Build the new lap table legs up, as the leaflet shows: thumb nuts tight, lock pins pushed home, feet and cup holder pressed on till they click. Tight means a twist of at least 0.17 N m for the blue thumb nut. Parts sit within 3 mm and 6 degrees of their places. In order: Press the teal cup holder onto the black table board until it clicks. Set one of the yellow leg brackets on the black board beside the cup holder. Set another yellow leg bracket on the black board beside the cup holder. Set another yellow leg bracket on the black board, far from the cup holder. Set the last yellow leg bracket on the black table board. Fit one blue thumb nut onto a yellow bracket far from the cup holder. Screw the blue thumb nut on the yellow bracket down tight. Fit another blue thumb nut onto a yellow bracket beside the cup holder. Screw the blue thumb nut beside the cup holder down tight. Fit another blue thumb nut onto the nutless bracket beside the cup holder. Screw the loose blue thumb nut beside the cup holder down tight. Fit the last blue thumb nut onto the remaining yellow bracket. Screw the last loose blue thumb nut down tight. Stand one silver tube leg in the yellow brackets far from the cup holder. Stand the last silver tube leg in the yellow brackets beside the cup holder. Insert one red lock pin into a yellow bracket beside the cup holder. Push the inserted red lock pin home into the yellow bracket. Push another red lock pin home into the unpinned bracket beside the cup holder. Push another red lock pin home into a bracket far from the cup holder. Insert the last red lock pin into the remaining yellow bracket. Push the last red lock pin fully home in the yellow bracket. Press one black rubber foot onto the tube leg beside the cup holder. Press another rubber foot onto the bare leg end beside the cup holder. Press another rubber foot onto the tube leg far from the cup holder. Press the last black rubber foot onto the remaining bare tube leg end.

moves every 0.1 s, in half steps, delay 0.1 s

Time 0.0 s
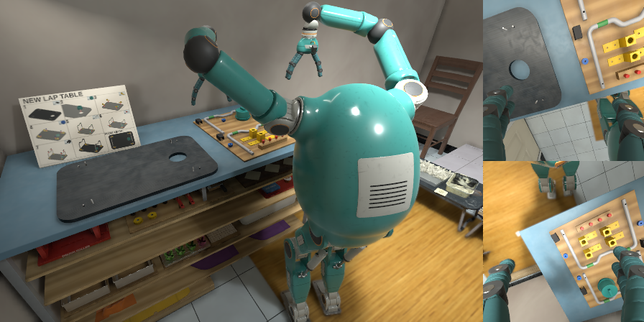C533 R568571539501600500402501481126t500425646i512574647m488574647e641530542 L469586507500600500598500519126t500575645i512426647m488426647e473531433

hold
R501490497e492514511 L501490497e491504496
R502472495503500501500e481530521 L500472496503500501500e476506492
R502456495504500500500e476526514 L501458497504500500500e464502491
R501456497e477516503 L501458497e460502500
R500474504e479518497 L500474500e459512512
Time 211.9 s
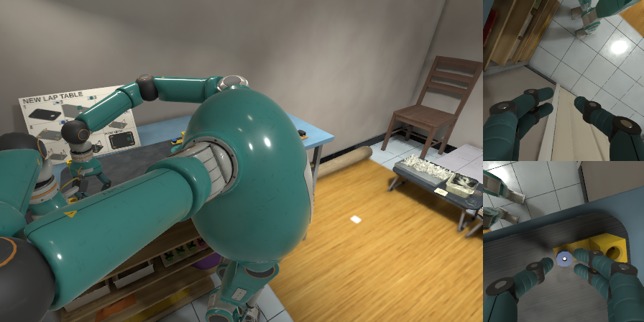C533 R373641420494600496414492450026t500478645i512521647m488521647e413568487 L407610344500600501588501452027t500523645i512479647m488479647e448549280

R498500501507392505500
R497500499507392505500e498498496
R497500499509392504500
R499500498509392504500
R499500498507390505500e499500498
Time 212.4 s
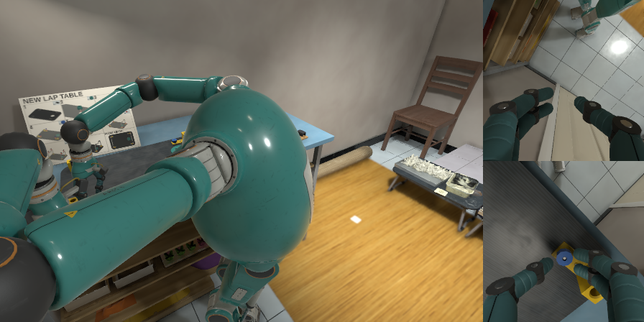C533 R373641420494600497498497400026t500478645i512521647m488521647e413569487 L407610344500600501588501452027t500523645i512479647m488479647e448549280

R499500498507392505500
R499498498507392505500
R499500498507392505500e500498500
R499500498507392505500
R501500497507390505500
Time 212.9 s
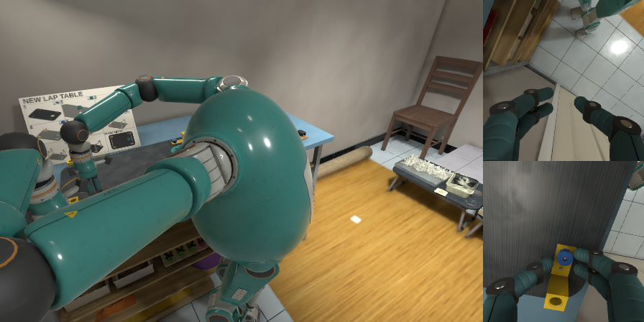C533 R372641420493600497585504447026t500478645i512521647m488521647e413568487 L407610344500600501588501452027t500523645i512479647m488479647e448549280

R502502499507392505500e500500500
R502504499507390505500
R502508499509392504500
R502512499509392504500e499506498
R502510499506398504500e500502500
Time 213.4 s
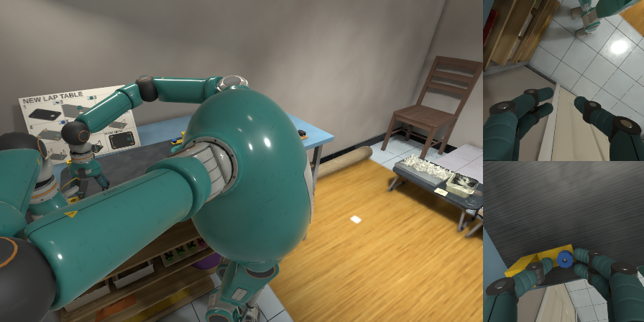C533 R373642420492600496593508536026t500478645i512521647m488521647e413569487 L407610344500600501588501452027t500523645i512479647m488479647e448549280

R500506500504436503500
hold
hold
hold
R500500500500504500500t500503500i500496500m500495500
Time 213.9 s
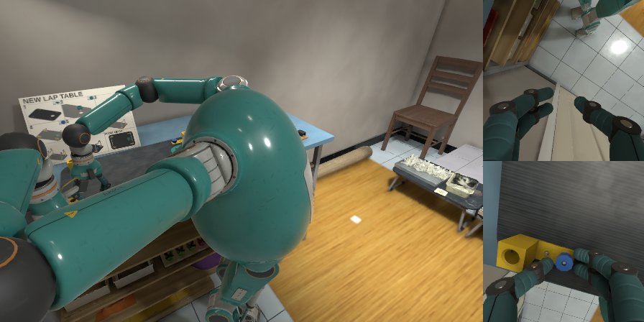C533 R373643420493600496565508576026t500478645i512521647m488521647e413570487 L407610344500600501588501452027t500523645i512479647m488479647e448549280

R500500500500506500500t500504500i500495500
R500500500500508500500m500494500
R500500500497518499500t500504500i500495500m500496500
R500500500496552497500t500499500i500499500m500499500
R498500501494588496500t500505498i500496498m500495498
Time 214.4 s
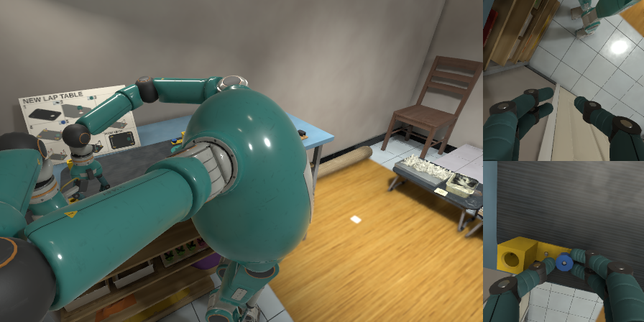C533 R373643419493600496571508570018t500481645i512516647m488516647e413570487 L407610344500600501588501452027t500523645i512479647m488479647e448549280

R498500501493606495500t500510496i500493497m500492496e499496498
R498500501493610495500t500514494i500490496m500489495
R498498501493610495500t500513495m500490496
R500498500493610495500m500489496
R498498501493610495500i500490497e501496497
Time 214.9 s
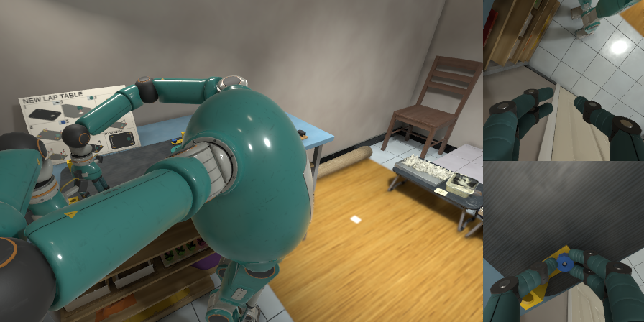C533 R373644420493600496596506473013t500484644i512514646m488514646e413571487 L407610344500600501588501452027t500523645i512479647m488479647e448549280

R498498501493610495500
R501498502494610496500
R501498502493610495500
R499498503491610496500e499496503
R499498503491610496500
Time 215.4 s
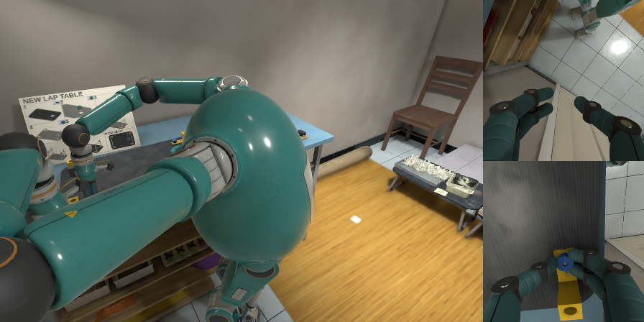C533 R373644420494600497526498403013t500485644i512514646m488515646e413570487 L407610344500600501588501452027t500523645i512479647m488479647e448549280

R499498503493612495500t500509497i500491496m500490496
R501498502493610495500t500511496i500489495m500488495
R501498502493610495500e501496502
R501500502493610495500
R501498502494610496500t500510496
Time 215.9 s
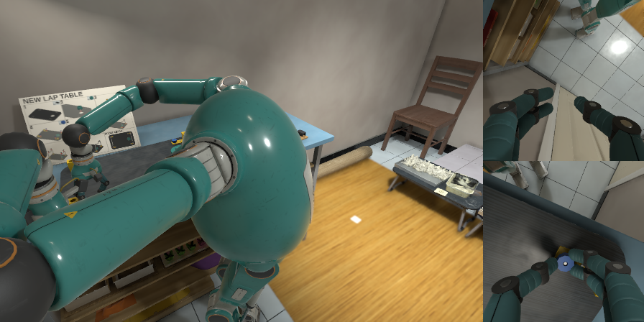C533 R373644420494600496429493430013t500485644i512515646m488515646e413570487 L407610344499600501588501452027t500523645i512479647m488479647e448549280

R501498502494602496500e500498504
R501500502495564498500
R499498503497524499500
hold
hold
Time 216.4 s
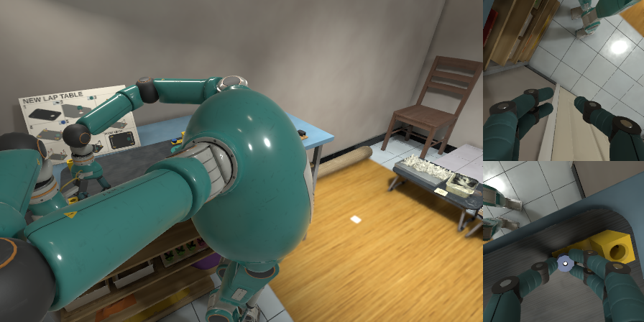C533 R373644420494600495402493482013t500485644i512514646m488515646e413571487 L407610344500600501588501452027t500523645i512479647m488479647e448549280

R501498502499534498500t500513495i500487495m500486495
R501498502496568497500t500519491i500482492m500482492
R501498502495582498500t500520490i500481491m500481491e502496504
R501498502494584496500t500521490i500481491m500480491
R501498502494584496500
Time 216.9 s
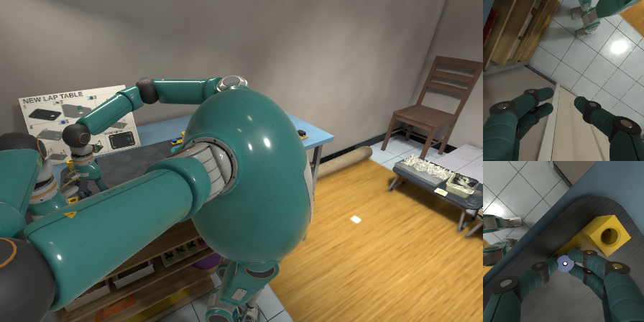C533 R373644420493600495405495531012t500485644i512514646m488514646e413571487 L407610344499600501588501452027t500523645i512479647m488479647e448549280

R501498502496584496500e499496503
R502498504496584496500
R504498503496578496500
R504498503496550497500
hold
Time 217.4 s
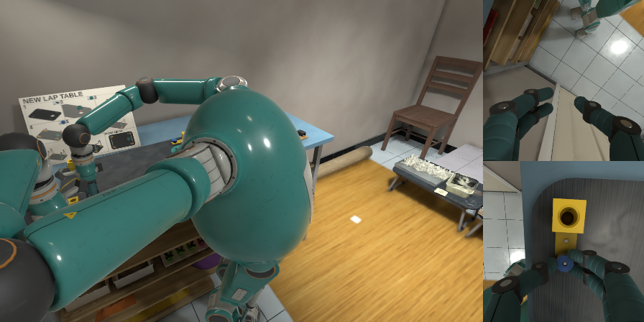C533 R373644420493600495450501587012t500485644i512513646m488514646e413571487 L407610343500600501588501452027t500523645i512479647m488479647e448549280

R503498501500504500500
hold
Rt500517493i500486494m500485494
Rt500506498i500495498m500495498
R504496503t500499500i500501500m500501500
Rt500498500i500502500m500502500
R503496501t500497500i500503500m500503500
R503494501t500497500i500504500m500503500
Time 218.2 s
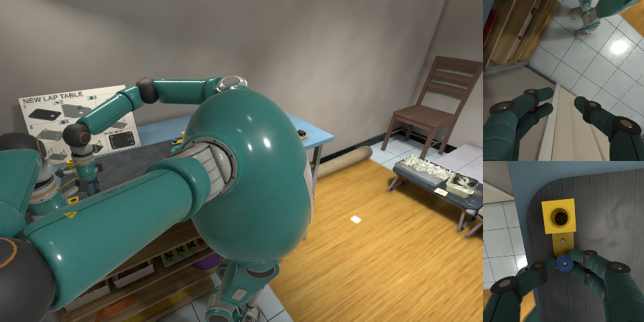C533 R373643420493600495453501588017t500482645i512515647m488517646e413571488 L407610344500600501588501452027t500523645i512479647m488479647e448549280

R503494501i500503499
R501490502t500500499
R500482500
R500474500t500499500i500502500m500502500
R500474500t500498501i500502501
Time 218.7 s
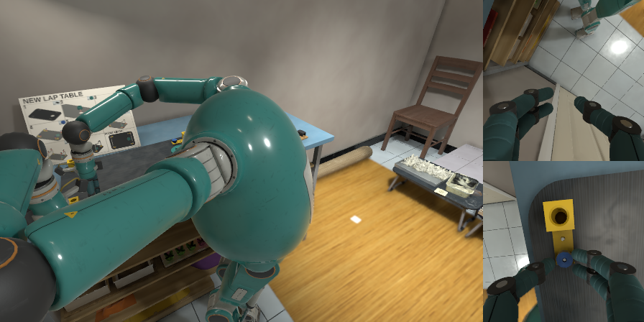C533 R373640420493600495453501588022t500481644i512519646m488519647e413569488 L407610344500600501588501452027t500523645i512479647m488479647e448549280

R500484500i500502501m500502500
Rt500498501
Ri500501500
hold
Rt500499500i500501500
Rt500492502i500508502m500508502
Rt500479505i500525505m500525505
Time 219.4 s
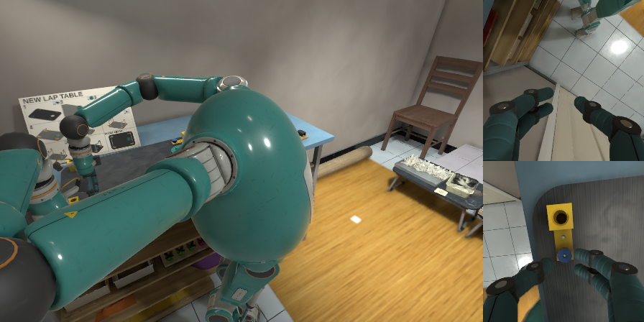C533 R373637420493600495453501588029t500476646i512522647m488522647e413568488 L407610344500600501588501452027t500523645i512479647m488479647e448549280

Rt500458503i500542503m500542503
Rt500458499i500543498m500543498
Rt500466495i500532495m500532495
hold
hold
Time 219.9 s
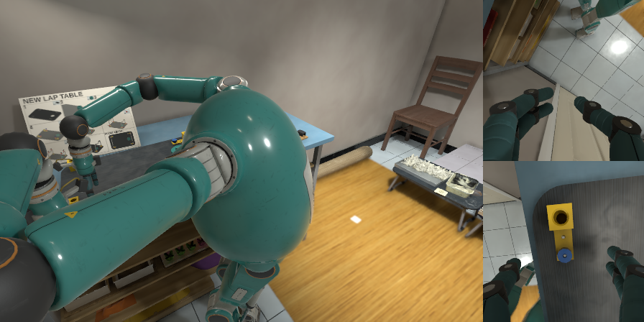C533 R373637420493600495453501588126t500428646i512572647m488571647e413568488 L407610344500600501588501452027t500523645i512479647m488479647e448549280

hold
L498482519
L494462541
L489444563
L489432577
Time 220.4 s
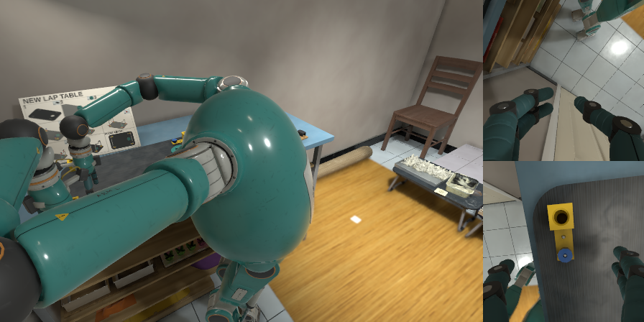C533 R373637420493600495453501588126t500425645i512574647m488574647e413568488 L406603352499600501588501452027t500523645i512479647m488479647e438551284

L487426582
L488424584e411488569
L488424584e419476580
L488424584e435460581
L488426584501500506500e452448579
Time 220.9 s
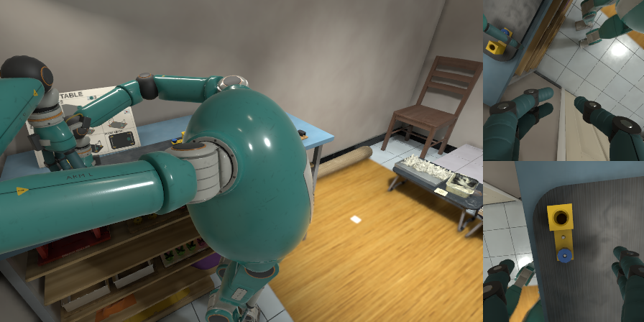C533 R373637420493600495453501588126t500425645i512574647m488574647e414568488 L403582374499600500588501452027t500523645i512479647m488479647e415547304

L488424584504500516500e476430572
L490424583506500530500e491426567
L494424581505500542500e496432564
L494424583507500550500e510424564
L493428584509500554500e515428562
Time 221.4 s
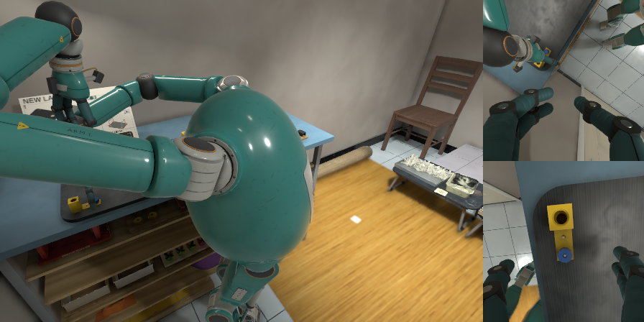C533 R373637420493600495453501588126t500425645i512574647m488574647e414567488 L400560397469595504583530453027t500523645i512479647m488479647e412527324

L494426581508500556500e514438569
L494428581510500555500e515446571
L494428581510500551500e533436562
L493436575506500544500e536442563
L494450559504500531500e521466552
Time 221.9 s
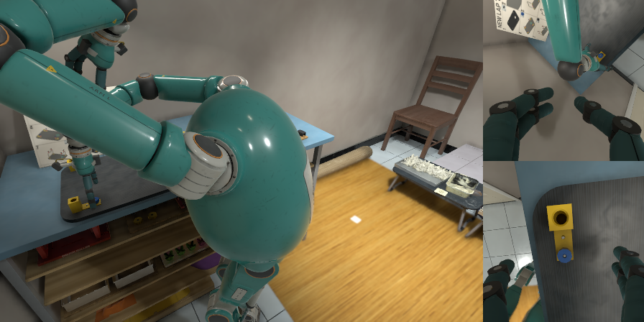C533 R374637420493600495453501588126t500425645i512574647m488574647e413568488 L397540420428569510559568457027t500523645i512479647m488479647e419511343

L494462541503502519500
L494482519501502511500
L498494505
hold
hold
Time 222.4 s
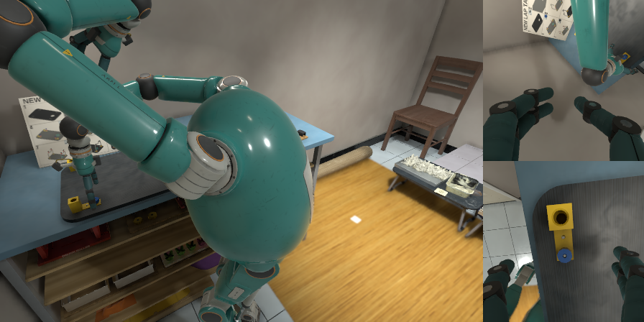C533 R373637420493600495453501588126t500425645i512574647m488574647e413568488 L396535425422561512552574458027t500523645i512479647m488479647e421508348

B500500499
B501502494
B502505485
B504508474
B505511464
B507515454
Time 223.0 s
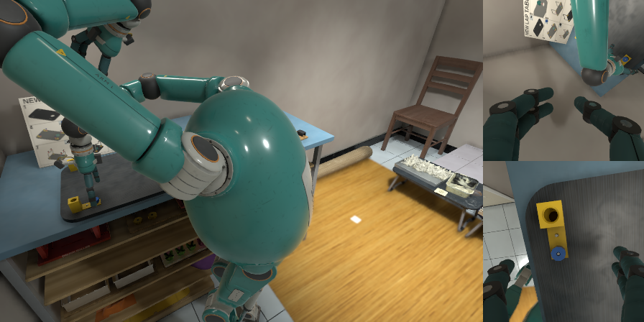C533 R373637423493600495457501590126t500425645i512574647m488574647e416568490 L396535428423561515550574455027t500523645i512479647m488479647e417508349

B508517445
B510519438
B511521433
B512523427
B512523424
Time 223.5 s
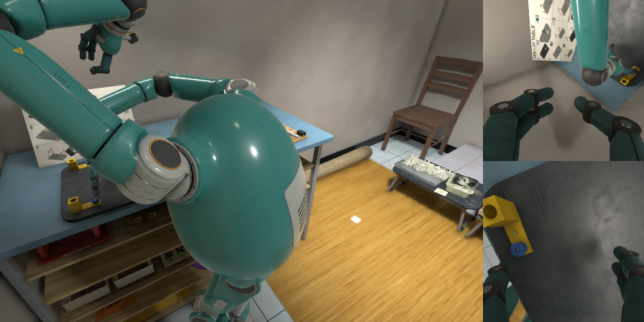C533 R372637443492600497480501598126t500425645i512574647m488574647e431568498 L396535442429562533538574445027t500523645i512479647m488479647e394508362

B512524422
B512524422
B513524423
R500500500 B512523426
B511522429
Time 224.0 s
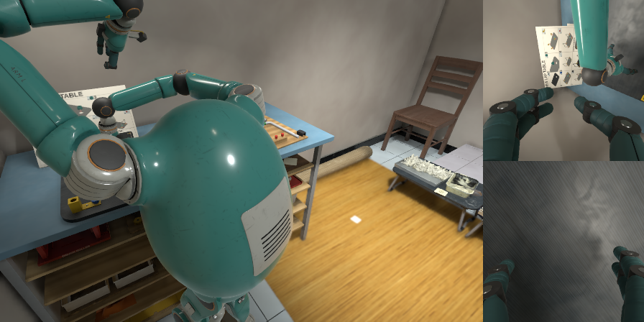C533 R377637466491600500510501600126t500425645i512574647m488574647e450567501 L399535458441562553520574436027t500523645i512479647m488479647e375508382

B510520435
B509518442
B508515450
B506512459
B505510469
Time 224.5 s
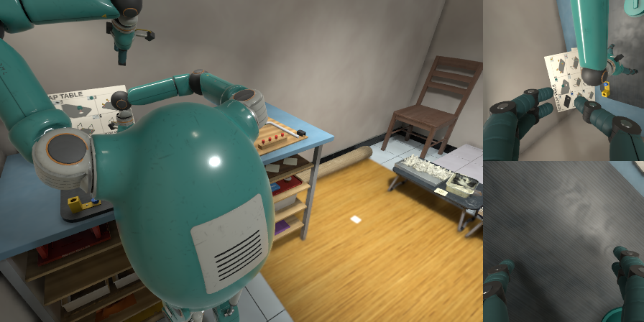C533 R385637482492600501532501595126t500425645i512574647m488574647e464567500 L405535469455562565505574433027t500523645i512479647m488479647e365508400

B503507479
B501503490
hold
hold
hold
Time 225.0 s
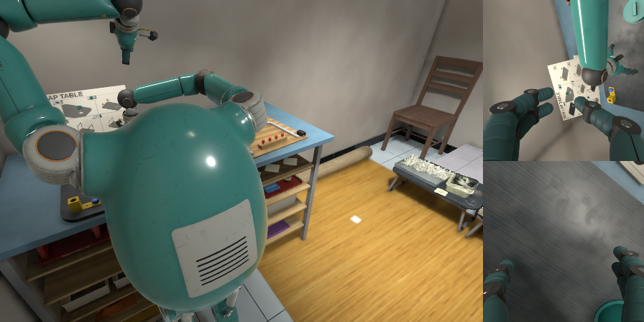C533 R388637486492600502537501593126t500425645i512574647m488574647e466567500 L407535472458561567502574433027t500523645i512479647m488479647e364508403

hold
R500472500t500502500i500499500m500499500
R499442503501498502500t500511500i500490500m500490500
R496418509503498505500t500513500i500488500m500488500
R489412523506496508500t500512500i500489500m500489500
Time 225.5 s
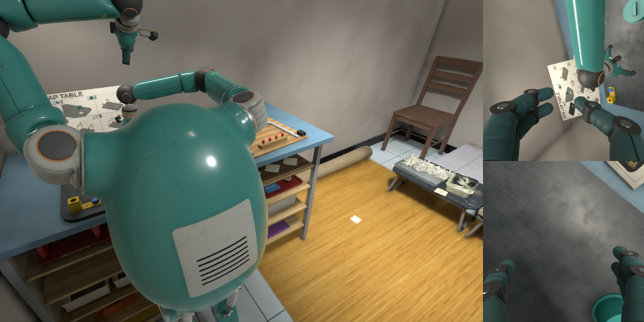C533 R388631486491600502536501593126t500428645i512571647m488571647e467564500 L407535472458562567502574433027t500523645i512479647m488479647e364508403

R474426555514488520500t500508500i500490499m500490499
R462450586524482530500t500506500i500489500m500489500e529478510
R463468601530480534500t500505500i500489500m500489500e534490514
R465472605535476534500t500506500i500488500m500488500e537500515
R469486609540474531500t500507500i500489497m500488497e538514519
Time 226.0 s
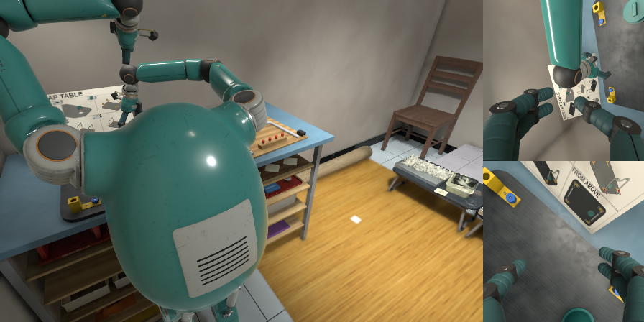C533 R380613503470594516525491596094t500443646i512553647m488553647e473557502 L407535472458561567502574433027t500523645i512479647m488479647e364508403

R475490611546472531500t500508500i500489493m500489493e540518518
R482498612554468527500t500508500i500488487m500488487e545526518
R488492611560464526500t500508497i500488486m500489486e548526516
R499492601562464521500t500509494i500489490m500489490e547528514
R507486590565464514500t500509490i500490495m500490495e548526512
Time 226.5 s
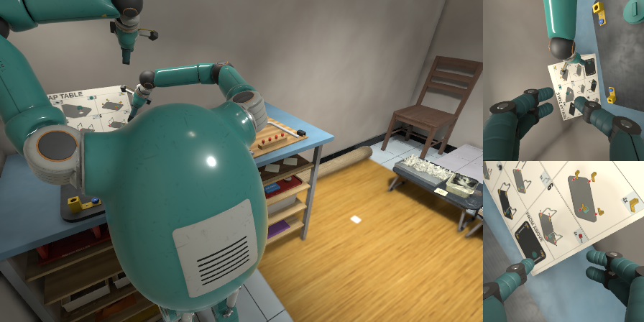C533 R373610534439569540504453588064t500453645i512534635m488534635e484562506 L407535472458561567502574433027t500523645i512479647m488479647e364508403

R516480577567464509500t500511488i500497499m500497499e547522510
R521474565567464505500t500511489i500496500m500496500
R527468554565464501500t500509493
R530468543567464496500t500507497
R536470531568466493500t500505499
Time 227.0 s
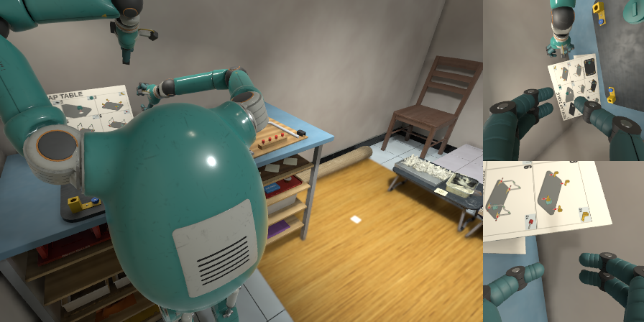C533 R378601555418534546483408536038t500470630i512525631m488525631e499567509 L407535472458561567502574433027t500523645i512479647m488479647e364508403

R538472523566466489500t500498502i500495498m500495498
R544480516564466484500t500502500i500499500m500499500
R546488511564466481500
R550502506564464480500
R555510502562466476500
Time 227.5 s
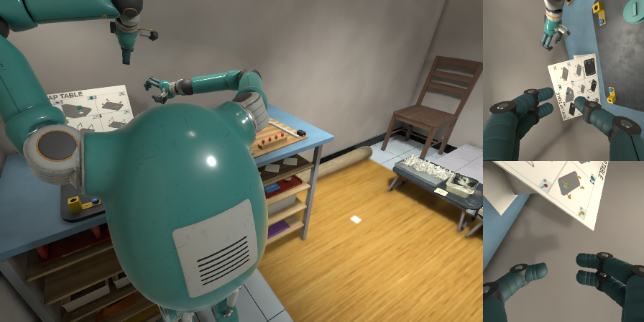C533 R389596559408521533468411468032t500474630i512523631m488523630e511569509 L407535472458561567502574433027t500523645i512479647m488479647e364508403

R562520498560466472500m500501500
R564526495556464470500
R572532496555464466500
R579532497554464464500
R589528498552462461500
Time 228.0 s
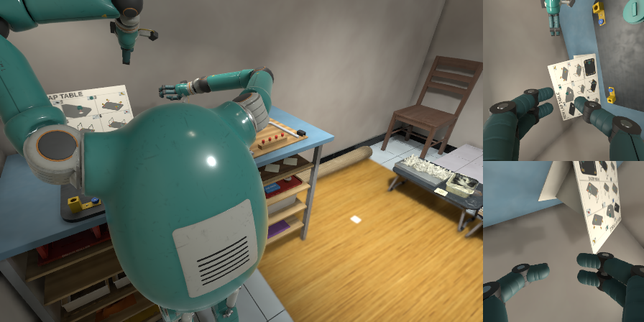C533 R408603558407534516469453417032t500475629i512523631m488524631e523565507 L407535472458562567502574433027t500523645i512479647m488479647e364508403

R596526499548462458500
R604520502543462456500
R608518502538462454500
R612512505534466456500
R614506506528468457500
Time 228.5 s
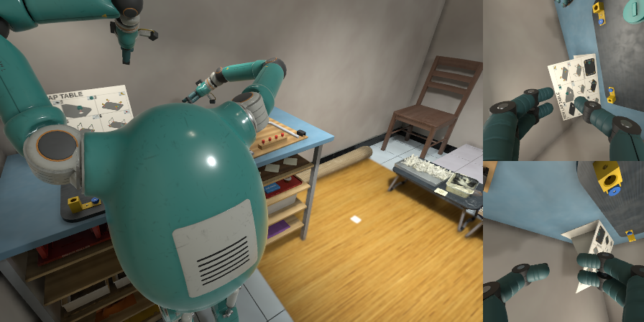C533 R436610558424565505494500400032t500475629i512523631m488524631e534556502 L407535472458561567502574433027t500523645i512479647m488479647e364508403

R614504504523470457500
R612504505520472459500
R612506505516472461500
R612512505512474461500
R609516504510476462500
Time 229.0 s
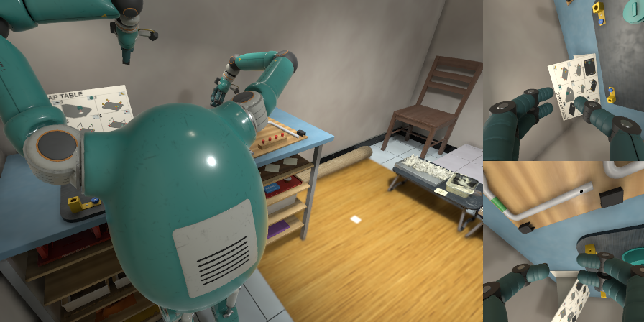C533 R469612560452588502526516405032t500475629i512523631m488524631e541551497 L407535472458562567502574433027t500523645i512479647m488479647e364508403

R611520503508478462500
R610526501505480462500
R610530501504482462500
R606532499502482463500
R602540499499484467500e512500492
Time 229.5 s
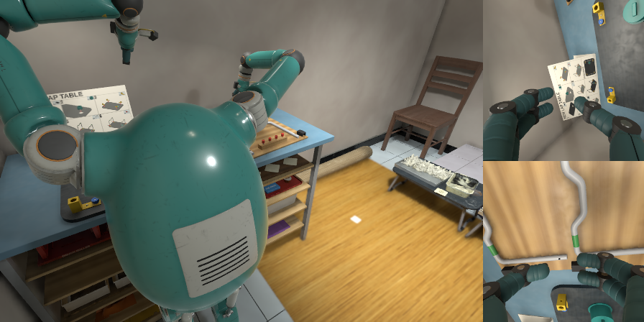C533 R500619560485599501549508413032t500475629i512523631m488524631e547550494 L407535472458562567502574433027t500523645i512479647m488479647e364508403

R571566498500488478500e503506501
R535586498500494487500
R511582499
R501560502
R500532500
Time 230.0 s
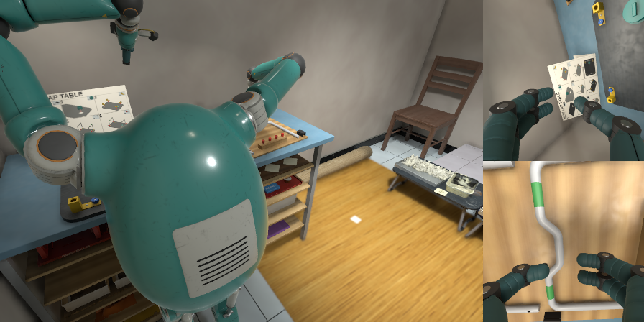C533 R514637559500600500556500417032t500475629i512523631m488524631e546554496 L407535472458562567502574433027t500523645i512479647m488479647e364508403

hold
R500502500
hold
R498502501
R496512504500498500500
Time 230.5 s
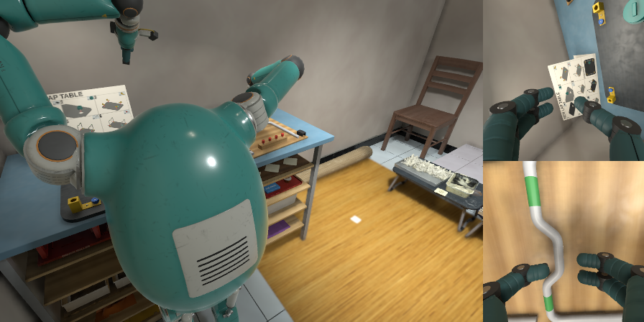C533 R514640559500600500556500417032t500475629i512523631m488524631e545555496 L407535472458562567502574433027t500523645i512479647m488479647e364508403

R493526508499498498500
R492530506
R496530504
R499526503
R500522500
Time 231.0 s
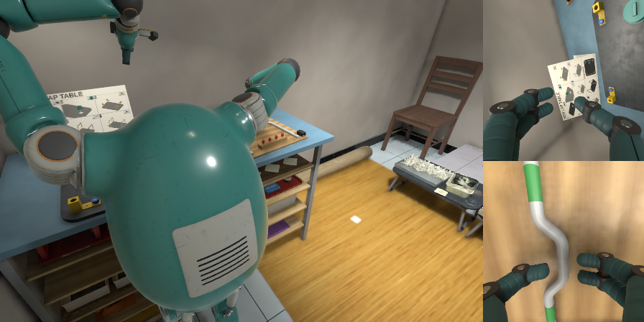C533 R513646561501600500557499418032t500475629i512523631m488524631e542558499 L407535472458562567502574433027t500523645i512479647m488479647e364508403

R500514500
hold
hold
hold
Rt500505500i500495500m500495500
hold
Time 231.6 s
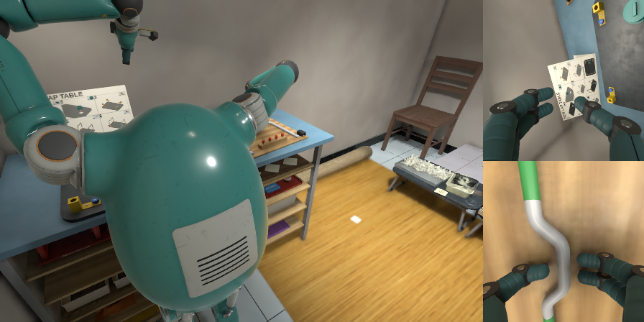C533 R513649561501600500557499418032t500475629i512523631m488524631e542559499 L407535472458561567502574433027t500523645i512479647m488479647e364508403

Ri500495500m500495500
Rt500503500i500495500m500495500
Rt500502500i500495500m500495500
Rt500502500i500495500m500495500
Rt500503500i500495500m500495500
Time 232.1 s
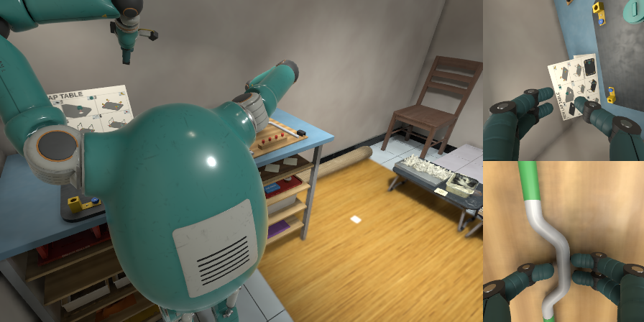C533 R513649561501600500557499418018t500481630i512515631m488516631e542559499 L407535472458562567502574433027t500523645i512479647m488479647e364508403

Rt500504500i500495500m500495500
Rt500504500i500500499m500495500
Rt500504500i500501500m500495500
Rt500502498i500497498m500497498
Rt500509494i500490496m500492495
Rt500515489i500485492m500486491
Rt500517487i500485491m500485490
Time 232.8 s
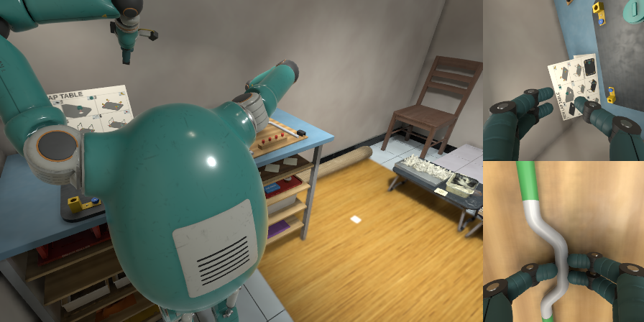C533 R513649561501600500557499418010t500485629i512512630m488511631e542559499 L407535472458561567502574433027t500523645i512479647m488479647e364508403

Rt500518487i500484491m500484490
hold
Ri500483491
Rt500518487
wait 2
Re506514499
Re511524499
R502500499499500498500e513526496
Re512526496
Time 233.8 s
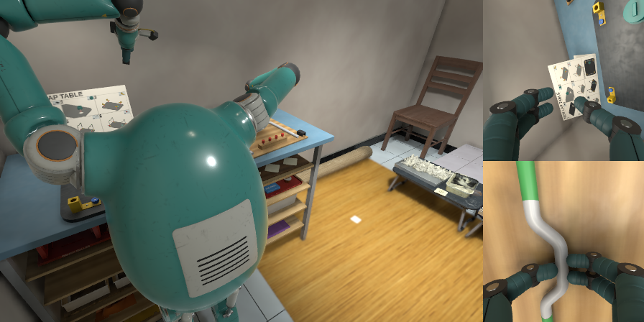C533 R512649561501600500557499418010t500485630i512511631m488511631e543562499 L407535472458561567502574433027t500523645i512479647m488479647e364508403

Re512524496
R501500502e511524495
Re509526496
Re507526496
R500498500e507526496
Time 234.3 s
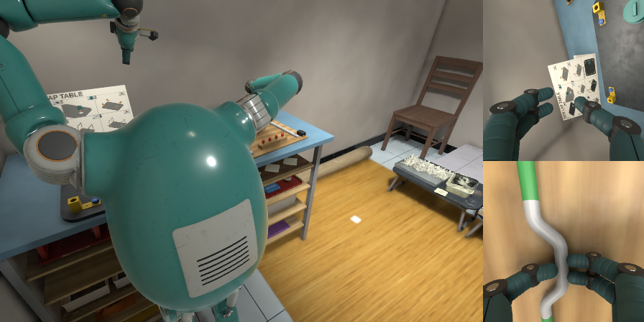C533 R513650561502600499557499418010t500485630i512511631m488511631e547570497 L407535472458561567502574433027t500523645i512479647m488479647e364508403

Re507528496
Re506530495
Re506530495
Re504530496
R499502498500498500500e503534496
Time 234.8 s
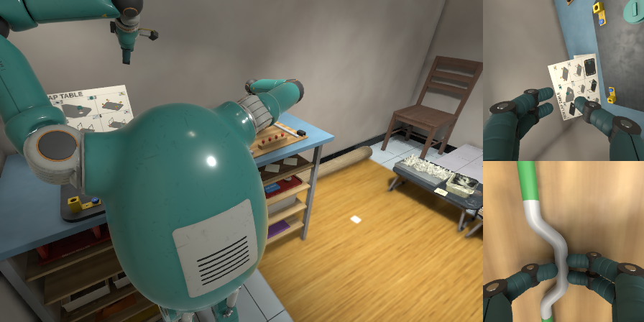C533 R513650561501600499557499418010t500485630i512511631m488511631e548578496 L407535472458562567502574433027t500523645i512479647m488479647e364508403

Re502534495
Re498536496
R500500500e496538497
Re494538496
R500498500e491540496
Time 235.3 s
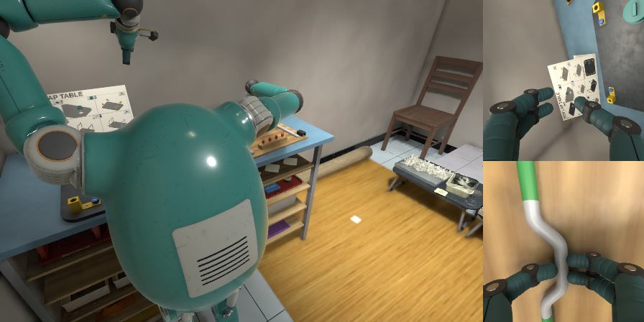C533 R512650561501600499557499418009t500485630i512511631m488511631e548588495 L407535472458562567502574433027t500523645i512479647m488479647e364508403

R500492500503500501500e496534493
R501476497513500507500e524512481
R501452497523500515500
R502432499530500521500
R500428496532500524500
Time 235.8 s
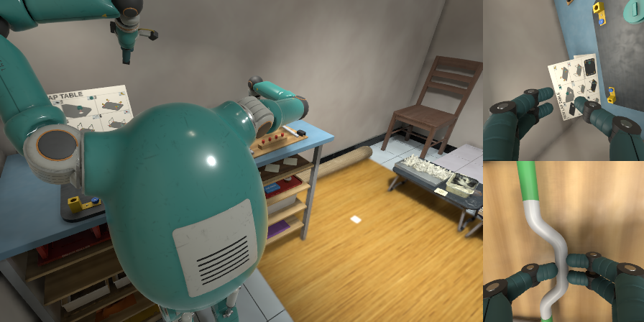C533 R513641561491598515556517419009t500485630i512511631m488511631e557589488 L407535472458562567502574433027t500523645i512479647m488479647e364508403

R498424496535500525500
R498426496537498524500e558480446
R498428496537498524500e551494446
R498428496536498527500
R498428496536498527500
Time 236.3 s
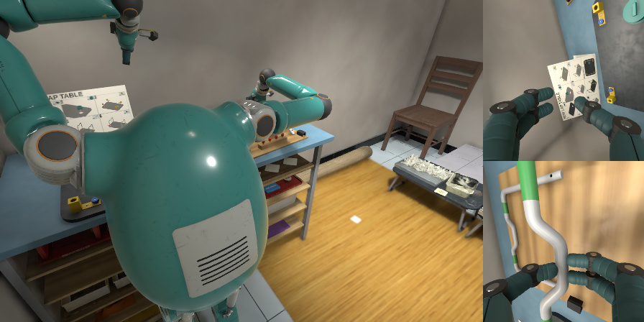C533 R512622561471585544549553430009t500485630i512511631m488511631e570584476 L407535472458562567502574433027t500523645i512479647m488479647e364508403

R501432497537500526500
R502436499537500526500
R502438499536500527500
R502442499536500527500
R501444497537500526500
